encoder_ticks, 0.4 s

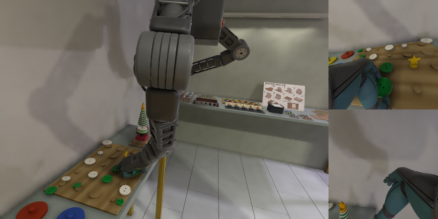R joints -65 22 20 129 93 -20 -32, 259 -304 266, 31 52 -79, 95 -20 24, 96, tips 15 -12 123, 21 106 124, 4 106 125, -13 107 122. L joints -11 51 -73 93 -56 -49 152, 178 248 5, 14 -31 -94, -91 -41 0, 29, tips 16 -16 108, 16 -77 109, 6 -44 74, -11 -40 66. Torso joints 768. Base. Camera -83 799 479, 24 -92 -30, -96 -27 7
1307,2296,2276,3521,3102,1819,1683,96,15,-12,123,21,106,124,4,106,125,-13,107,122,1918,2626,1215,3104,1408,1494,3778,29,16,-16,108,16,-77,109,6,-44,74,-11,-40,66,768,0,0,2048

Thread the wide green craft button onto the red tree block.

1307,2296,2276,3521,3102,1819,1683,96,15,-12,123,21,106,124,4,106,125,-13,107,122,1911,2648,1219,3144,1422,1483,3760,13,16,-25,110,17,-69,109,6,-44,70,-10,-40,62,768,0,0,2048
